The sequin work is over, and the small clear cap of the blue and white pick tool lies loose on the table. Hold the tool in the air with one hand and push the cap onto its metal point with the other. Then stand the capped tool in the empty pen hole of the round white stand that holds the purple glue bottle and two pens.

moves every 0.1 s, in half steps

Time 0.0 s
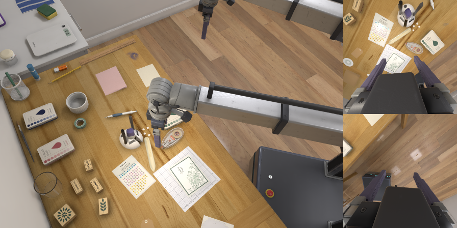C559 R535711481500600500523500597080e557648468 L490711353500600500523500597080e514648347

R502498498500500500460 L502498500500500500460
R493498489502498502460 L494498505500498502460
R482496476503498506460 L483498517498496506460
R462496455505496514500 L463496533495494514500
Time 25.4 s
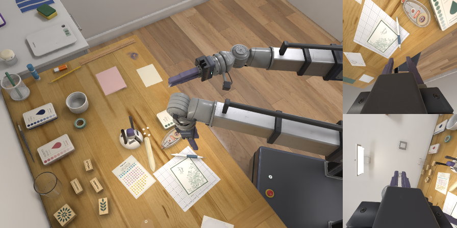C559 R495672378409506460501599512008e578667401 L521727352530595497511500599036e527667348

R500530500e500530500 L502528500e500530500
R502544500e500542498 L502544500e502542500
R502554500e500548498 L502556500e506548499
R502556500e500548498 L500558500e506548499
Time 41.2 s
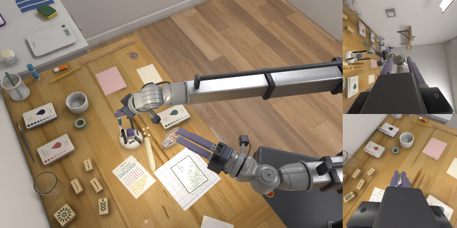C559 R448717376445579526552508585008e507667364 L502668331413501550500400502040e581667302

R495496486515506493500
R497496490510504495500
R500496496
R500496498
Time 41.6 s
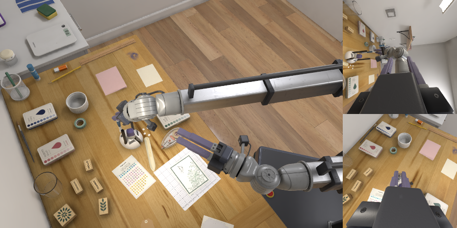C559 R447717374449579534555499584008e504667357 L502668331413501550500400502040e581667302

hold
hold
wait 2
R502496504 L502498502
hold
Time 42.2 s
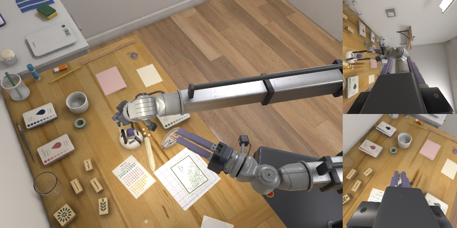C559 R447717374449579534555500584008e504667357 L502668331413501550500400502040e581667302

hold
L502498502
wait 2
R502502500 L502502500
R502514500e500518500 L502516500e500518500
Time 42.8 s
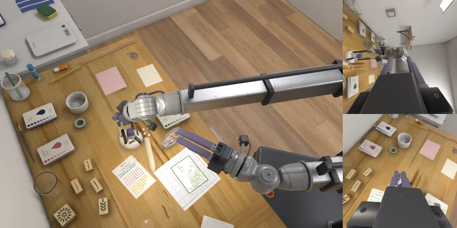C559 R447717374449579534555500584008e504667357 L502669331413501550500400502040e581667302

R500532500e500534500 L502532502e500534500
R500544502e498544502 L502546502e500544502
R502546502e500548500 L502548502e500548502
R502536502e502540500 L502538500e500540500
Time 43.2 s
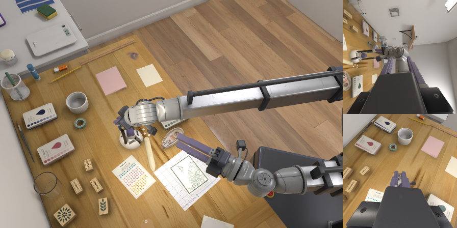C559 R447726374449579534555500584008e504676357 L502678331413501550500400502040e581676302

R502520500e500524500 L502520500500500500500e500524500
hold
hold
hold
hold
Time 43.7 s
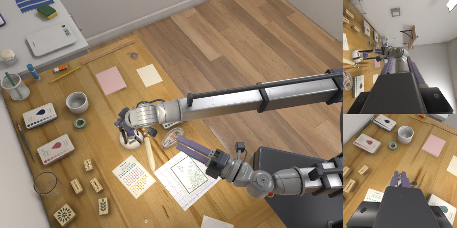C559 R447728374449579534555500584008e504678357 L502679331413501550500400502040e581678302

hold
R502498502500500500511
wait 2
R500498500
hold
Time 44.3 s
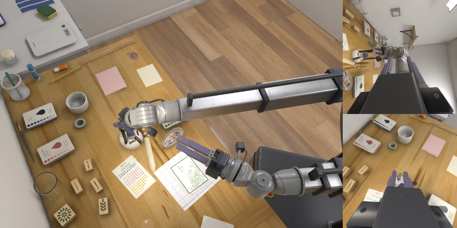C559 R447728374449579534555500584019e504678357 L502679331413501550500400502040e581678302

hold
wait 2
R502494500 L502496502
R502484500e502488500 L502486502e500488500
R502468502e502472500 L502468500e500472500
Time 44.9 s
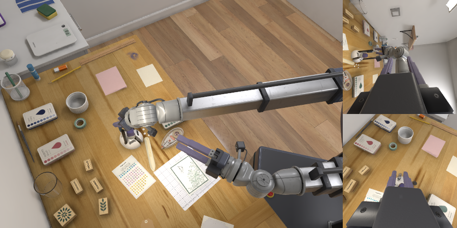C559 R447727374449579534554499584019e504678357 L502678331413501550500400502040e581678302

R502452502e502458500 L502450500e500458500
R502440502e506452499 L502440500e500452500
R502436500e506452497 L502438502e500452502
R502440500e504454496 L502442502e500454502
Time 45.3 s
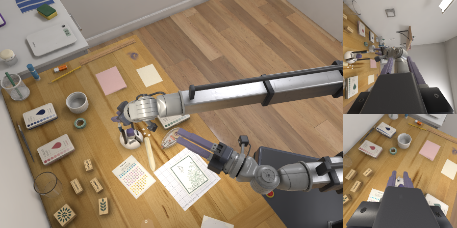C559 R447716374448578535555499584019e504668357 L502667331413500550501400501040e581668302

R500446500e500454500 L502448502e500454500
R500456502e494454503 L502458500e500454500
R500472502e496472504 L502474500e500472500
hold
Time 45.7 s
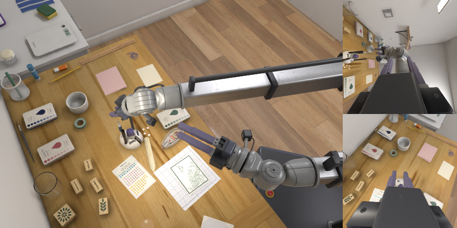C559 R447709374449579534555499584019e504659357 L502660331413501550500400502040e581659302

R502500500
hold
hold
hold
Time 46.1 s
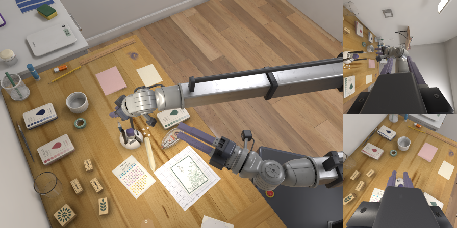C559 R447709374449579534554499584019e504660357 L502661331413501550500400502040e581660302

hold
hold
hold
hold
